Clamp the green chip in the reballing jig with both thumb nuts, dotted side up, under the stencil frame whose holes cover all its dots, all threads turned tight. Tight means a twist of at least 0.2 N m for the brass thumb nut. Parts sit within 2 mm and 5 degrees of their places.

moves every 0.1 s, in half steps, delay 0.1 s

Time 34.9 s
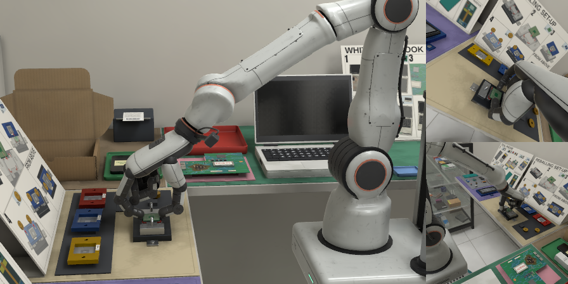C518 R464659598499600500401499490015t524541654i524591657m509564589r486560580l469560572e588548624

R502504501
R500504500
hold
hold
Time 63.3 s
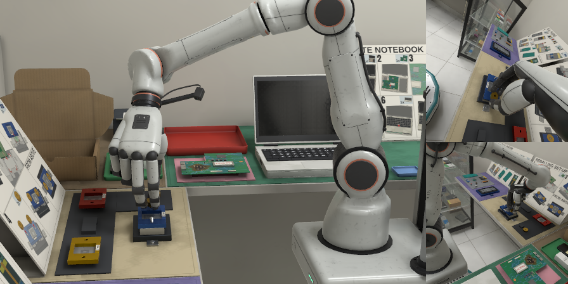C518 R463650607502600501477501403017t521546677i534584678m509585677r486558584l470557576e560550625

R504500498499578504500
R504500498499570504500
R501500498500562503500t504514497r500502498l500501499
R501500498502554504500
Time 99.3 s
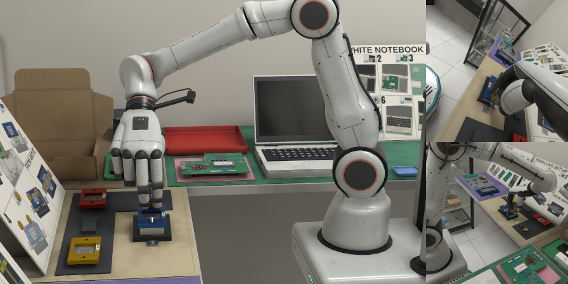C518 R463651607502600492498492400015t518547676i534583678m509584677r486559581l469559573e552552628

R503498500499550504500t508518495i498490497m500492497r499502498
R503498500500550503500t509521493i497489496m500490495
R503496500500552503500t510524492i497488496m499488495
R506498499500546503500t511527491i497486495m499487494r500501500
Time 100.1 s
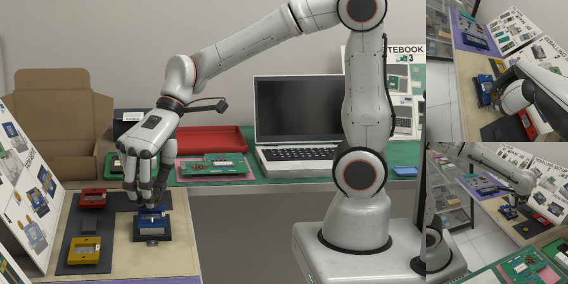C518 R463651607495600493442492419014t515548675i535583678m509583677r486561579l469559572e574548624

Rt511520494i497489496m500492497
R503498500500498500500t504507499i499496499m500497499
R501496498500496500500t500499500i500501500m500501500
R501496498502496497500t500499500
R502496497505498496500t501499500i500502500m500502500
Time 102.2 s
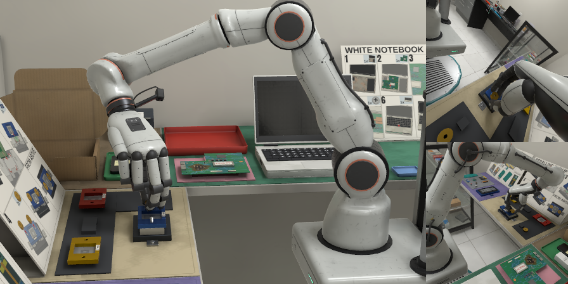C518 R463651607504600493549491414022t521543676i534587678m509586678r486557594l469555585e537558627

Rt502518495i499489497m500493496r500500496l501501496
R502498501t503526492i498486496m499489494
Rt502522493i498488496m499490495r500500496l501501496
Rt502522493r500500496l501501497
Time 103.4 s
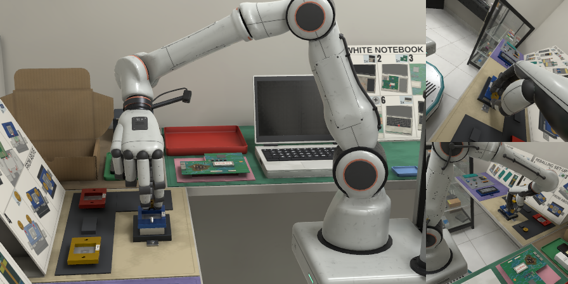C518 R464651607502600492505492400014t517548675i535581677m508584677r486559581l469559573e548553628

R503496500499550504500t509524492m500489496r500502498
R501496498500550503500
R500496500500550503500t512525492m500488495
R500496500500550503500
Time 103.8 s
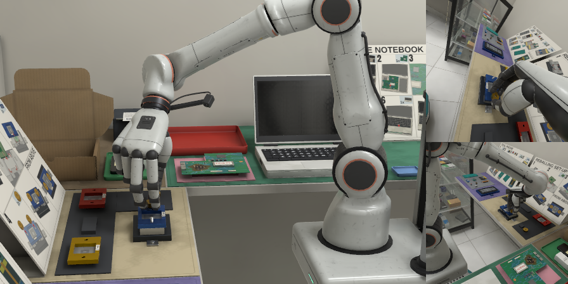C518 R464651607499600492468492406013t515548675i535580677m508585677r486561579l469559572e561550626

R500498500500550503500t514525491i496490496
R500498500500534503500
R499496502500514503500
Rt515525492m499486494
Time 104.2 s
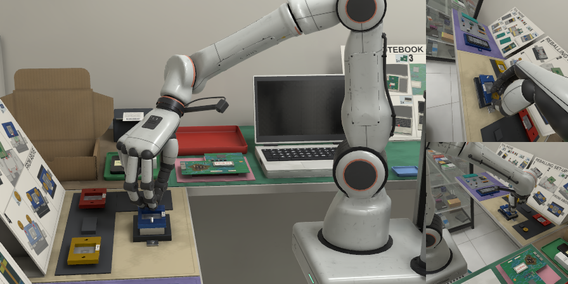C518 R464651607496600492443492418014t515548675i534581677m509586678r486561579l469559572e573548624

hold
Rt514521494i497491497m499488495
R496498502502500501500t506509498i499496499m500495498
R496498502502498501500t500500499i500501500m501500500
R496496502503498500500t500499500m500501500
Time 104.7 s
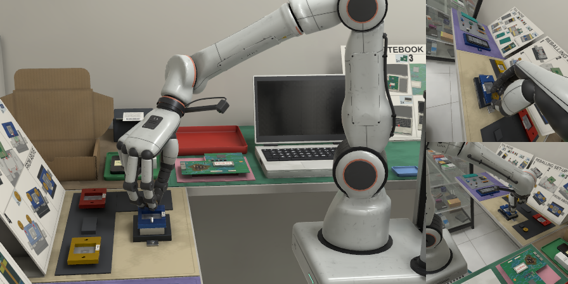C518 R464651607496600493443492418015t515547675i534581677m508586678r486561579l469559572e574548624

R497496500504500498500t500499500i500502500m500502500
R498494499509500494500t500499500i499501499m500503500
R498490499512500491500m500502500
R499480502508502493500t502495500i499507500m500505500r500498503l501498503
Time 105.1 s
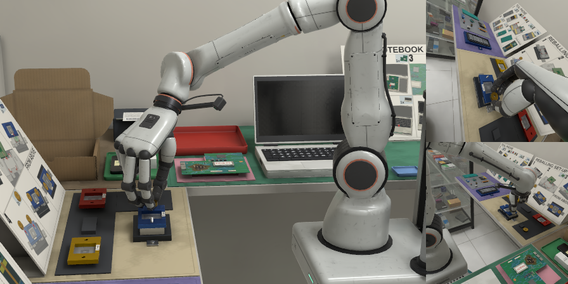C518 R463650607499600498444497418021t515545675i534585677m509589678r486561579l469559572e573548623

R501468508504508498500t504495501i500509501r500498505l500498505
R501470536502528501500t505496501r500496507l501496506
R498478566500552500500r500498508l501498507
R499488584500566500500m500501500r500499506l500500505
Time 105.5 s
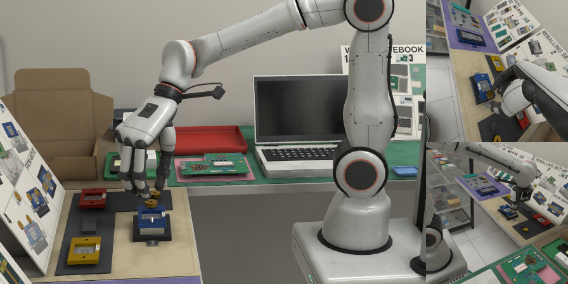C518 R463645612501600500432501427032t519540676i534594678m509593678r486557586l470555578e577548623

R500496590502572501500t501500500r500501505l500501504
R500500590502572501500r500500503l500500503
R500500587502570501500r500500503
R499498572504558501500
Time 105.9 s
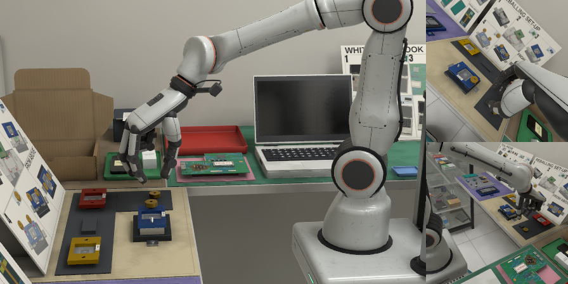C518 R463644631501600498404500472033t521539676i534594678m509594678r486557593l469556584e587548620

R499498552504542501500l501500501
R500500530504522501500
hold
hold
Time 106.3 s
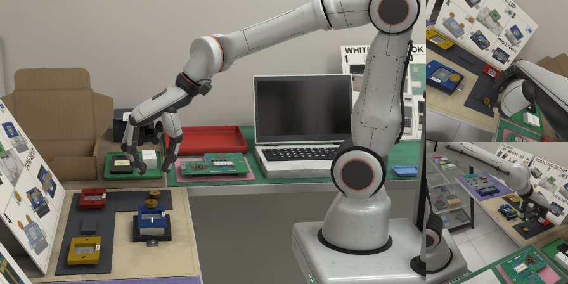C518 R463644641500600499400500498033t521539676i534594678m509594678r486557594l470555585e590548619

R500500500503500500500
hold
hold
hold
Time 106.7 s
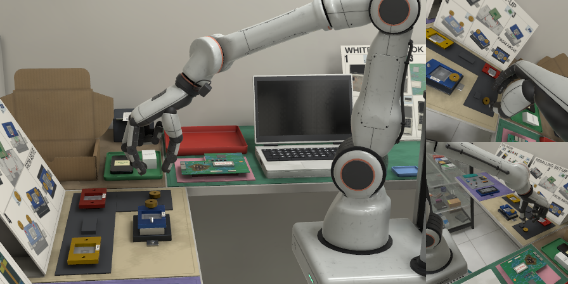C518 R462644641500600500400500498033t521539676i534594678m509594678r486557594l470555585e590548619

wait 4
R500516500
R500532500
R503544500
R503546500
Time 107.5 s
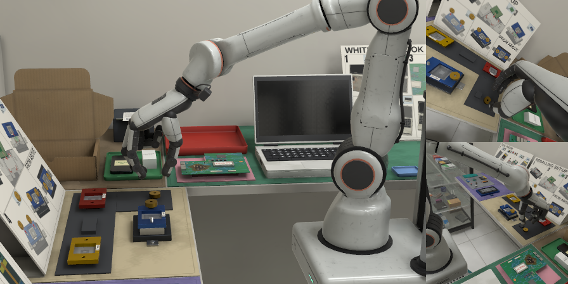C518 R462647641500600500400500498033t521539676i534594678m509594678r486557594l470555585e589548620

R502544501
R500534500
R500524500
R500514500
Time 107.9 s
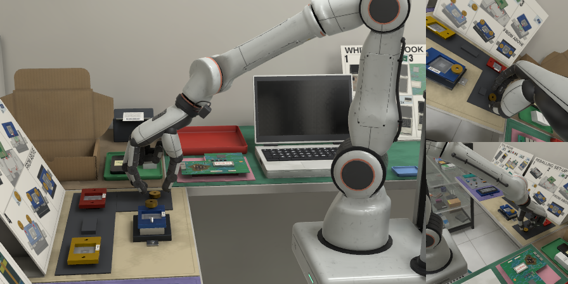C518 R463657641501600500400501498033t521539676i534594678m509594678r486557594l470555585e585548621

R502510501
R502506501t501501500i500497500m500497500
R500504500t501504500i500495500m500495500
R500502500i500495500m500495500
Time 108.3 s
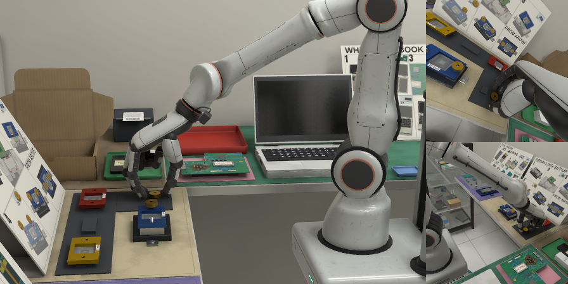C518 R463659641500600500400500498032t521540676i534593678m509593678r486557594l470555585e584548621

Ri500495500m500495500
Rt500503500i500495500m500495500
Ri500495500m500495500
Rt500500501i499494500m500495500
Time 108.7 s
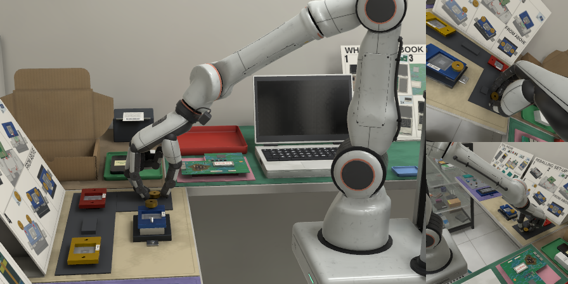C518 R463659641500600500400500498022t522543676i534587678m509586678r486557594l470555585e584548621

Rt500498500i499494500m500500499
Rt500502499i499499499m500498499
Rt501509498i500498499m500497499r500500498l500500498
Rt501515497i499497498m500494498r500500496l501500496
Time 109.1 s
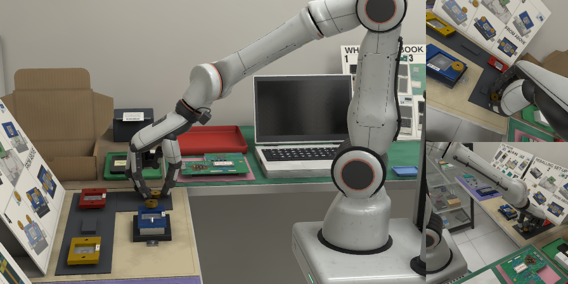C518 R462659641500600500400500498020t521542677i533582678m509584678r486557594l470555585e584548621

Rt501512497m500495498r500500496
Rt501511497i499495498m500494497r500500496l501501496
R500498500t501513496i499494498m500493497r500500496l501501496
R500480500r500500496
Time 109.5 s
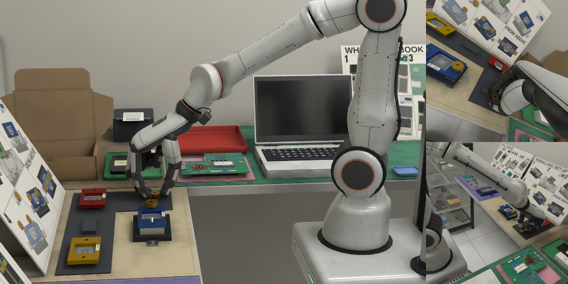C518 R463659641500600500400500498017t522545676i533583678m509584678r486557589l471556580e584548621

R501458498500496500500r499501496l500501497
R502438484500480500500r499501496l500500497
R502432471500462500500r500501496l500501497
R501452458498448499500
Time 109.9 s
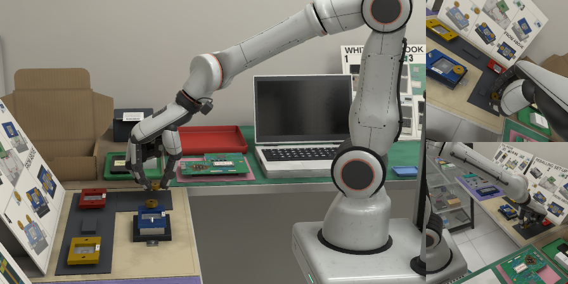C518 R463652639500600500400500492017t522545676i534582678m509584678r486558584l470557576e587548620

R503478452498438499500r500501497l500501498
R501494448498432499500
R501496446496428499500m499492497r499502498l500501499
R502500444496426499500
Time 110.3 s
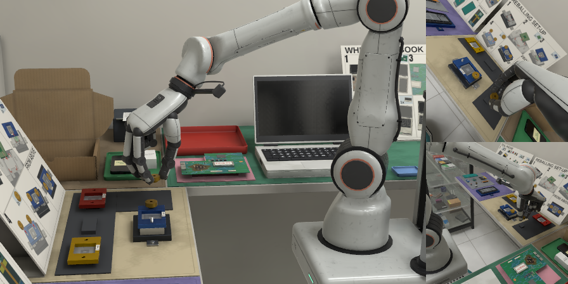C518 R463645629500600502414501450017t522545676i534582678m509584678r486558581l469558573e583548621

R503500442497426498500
R503500442497426498500r500502499
R502500441497426498500
R502500441497424498500
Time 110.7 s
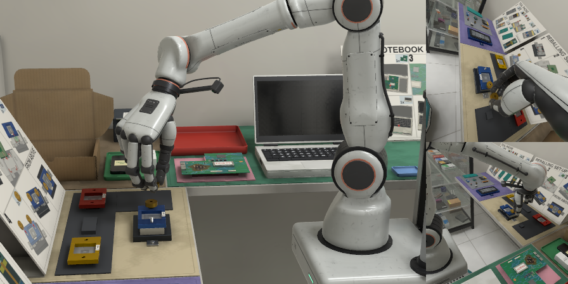C518 R464645617499600502453501412017t522545676i534582678m509584678r486560580l469559573e570548625

R503500442497424498500
R503502442498424496500
R503502442498426496500
R503500440498428496500
